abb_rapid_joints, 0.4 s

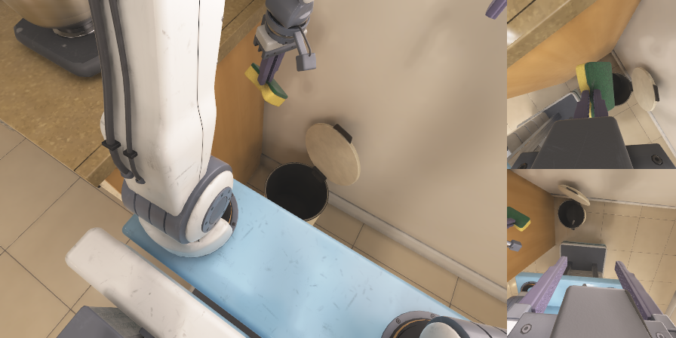R joints -21 0 85 0 95 21, 578 -68 1170, 0 0 -100, 0 -100 0, 80. L joints 2 11 130 -23 38 77, 602 256 899, 5 24 -97, 89 -46 -6, 7. Torso joints 622. Camera 213 34 1343, 38 25 -89, 54 -84 0
T_ROB_R: MoveAbsJ [-21.5,-0.4,85.1,-0.1,95.3,21.5], vmax, fine, tool0;
T_ROB_R: g_MoveTo 80.0;
T_ROB_L: MoveAbsJ [2.4,10.9,129.6,-22.5,38.0,77.4], vmax, fine, tool0;
T_ROB_L: g_MoveTo 6.7;
Set_torso [621.6];

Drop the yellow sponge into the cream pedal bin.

T_ROB_L: MoveAbsJ [-2.1,28.9,127.0,-21.0,22.2,63.0], vmax, fine, tool0;
T_ROB_L: g_MoveTo 5.5;
